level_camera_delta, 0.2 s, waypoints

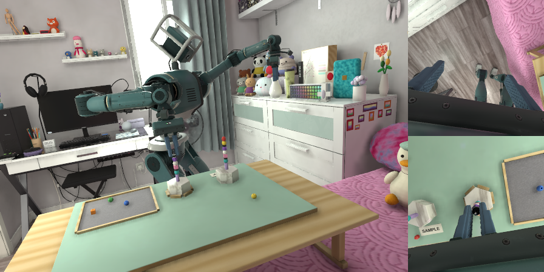R -140 257 852, 10 96 -28, -94 0 -34, 14. L 413 62 1468, 0 100 0, -35 0 -94, 110. Base. Camera 1197, -3 24 97, 99 11 0

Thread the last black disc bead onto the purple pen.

R500500500500501500514 L500500500
